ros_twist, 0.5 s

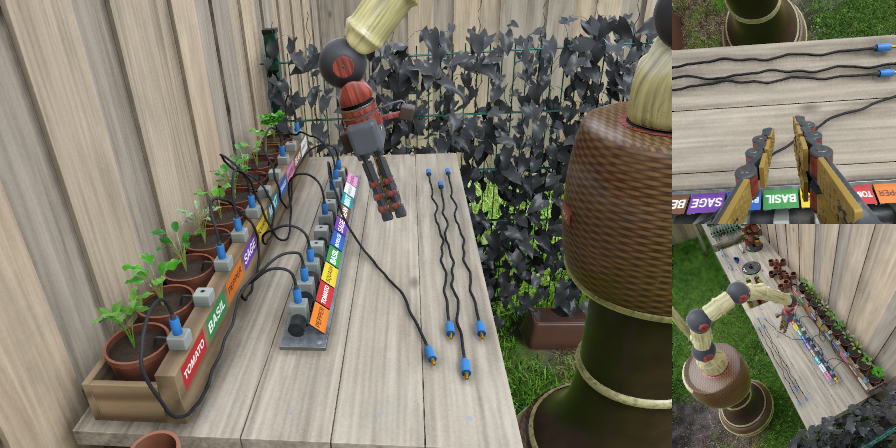R 552 101 142, -28 0 -96, 3 100 -1, 22. Base. Camera 524 1026 579, 13 -88 -45, -99 -11 -7

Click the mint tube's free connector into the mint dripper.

twist: {linear: {x: -0.066, y: 0.277, z: -0.038}, angular: {x: 0.14, y: -0.30, z: 1.66}}
gripper: {position: 0.022}
cmd_vel: {linear: {x: 0.000, y: 0.000}, angular: {z: 0.000}}
